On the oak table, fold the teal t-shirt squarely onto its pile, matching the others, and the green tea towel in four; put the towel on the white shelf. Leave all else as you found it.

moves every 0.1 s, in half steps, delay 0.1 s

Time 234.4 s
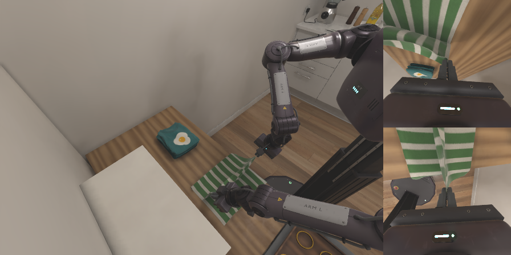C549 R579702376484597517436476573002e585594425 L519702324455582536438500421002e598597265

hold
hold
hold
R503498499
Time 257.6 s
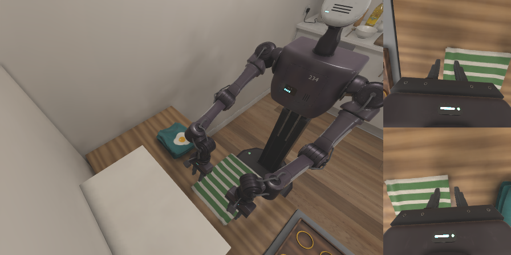C549 R501712351482597484435500576036e541658433 L539712308482597484434500576034e627673356

Re532528495
Re530528498
Re530526500
Re526522503
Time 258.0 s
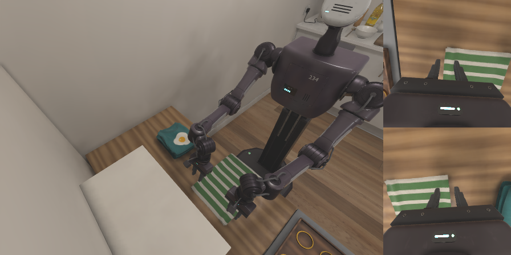C549 R501712351482597485435500576036e550665432 L539712308482597484434500576034e627672356

Re523520503
R502498501e515514501
Re504504502
hold
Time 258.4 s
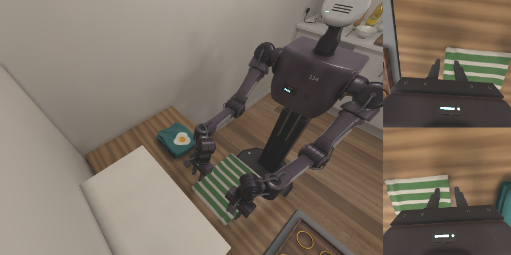C549 R501712351482597485435500576036e556670432 L539712308482597484434500576034e627673356

hold
hold
R494516494497498496500 L493520496505500503500
R487532486495496493500 L483540489509502505503
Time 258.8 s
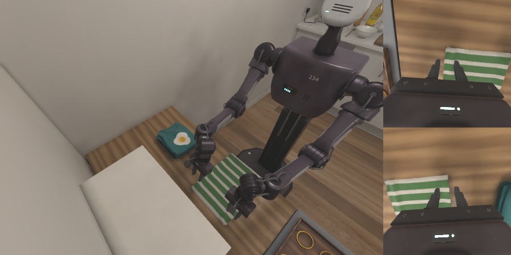C549 R501712351482597484435500576036e556671432 L538712308482597485435500576034e627672356

R484538487495498493500 L483544486509502505500
R485536490497498494500 L485540490507502504500
R490532493 L489534494505502503500
R496528495499500497500 L494528494504502502500
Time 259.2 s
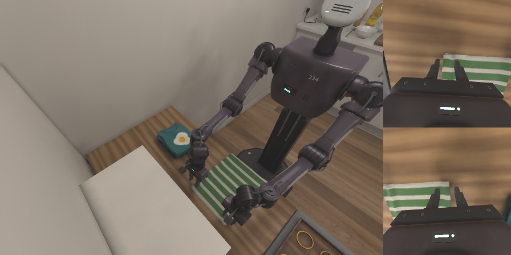C549 R497721348488597481433506574036e552667432 L534722305479597492436493576037e625669353

R499530497 L497526496
R499528497501500498500 L496524498503500499500
R500526500 L498520499
R500520500501500498500 L500514500
